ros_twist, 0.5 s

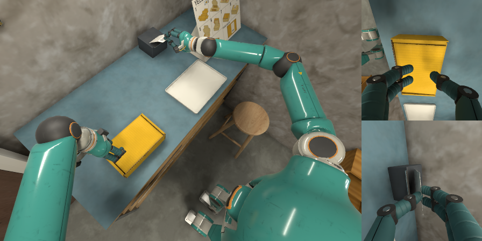R 786 -395 990, 93 -1 -37, 37 -1 93, 0, tips 0 -7 145, 12 5 146, -12 6 146. L 580 129 990, -3 -24 -97, 100 -5 -2, 30, tips 0 24 145, 12 -23 147, -12 -23 146. Base. Camera 355 146 1552, 19 -39 -90, -78 -62 11

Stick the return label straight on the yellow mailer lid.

right_twist: {linear: {x: -0.146, y: 0.174, z: 0.013}, angular: {x: 0.00, y: -0.08, z: -0.02}}
right_gripper: {position: 0.000}
right_thumb: {thumb_x: 0.000, thumb_y: 0.000, thumb_z: 0.000}
right_index: {index_x: 0.000, index_y: 0.000, index_z: 0.000}
right_middle: {middle_x: 0.000, middle_y: 0.000, middle_z: 0.000}
left_twist: {linear: {x: 0.000, y: 0.000, z: 0.000}, angular: {x: 0.00, y: 0.00, z: 0.00}}
left_gripper: {position: 0.029}
left_thumb: {thumb_x: 0.000, thumb_y: 0.000, thumb_z: 0.000}
left_index: {index_x: 0.000, index_y: 0.000, index_z: 0.000}
left_middle: {middle_x: 0.000, middle_y: 0.000, middle_z: 0.000}
cmd_vel: {linear: {x: 0.000, y: 0.000}, angular: {z: 0.000}}
